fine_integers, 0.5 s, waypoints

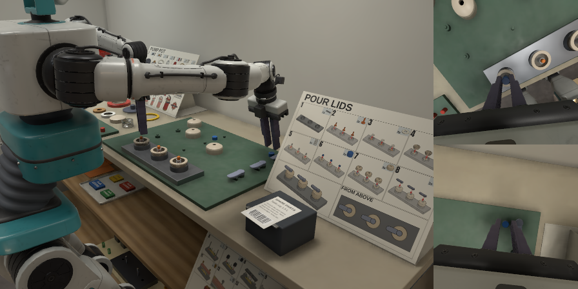R 671 -198 56, 25 0 -97, -1 -100 -1, 26. L 369 119 96, 1 0 -100, -35 -94 -1, 19. Base. Camera -210 -927 528, 61 70 -39, 75 -66 -1
67140,-19759,5627,-31126,211,-3888,2576,36908,11910,9627,-30880,5614,-193,1886,0,0,0

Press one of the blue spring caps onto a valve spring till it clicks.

67136,-19749,5623,-31125,215,-3885,2576,36191,12198,7360,-30881,5616,-142,878,8,-1,-1
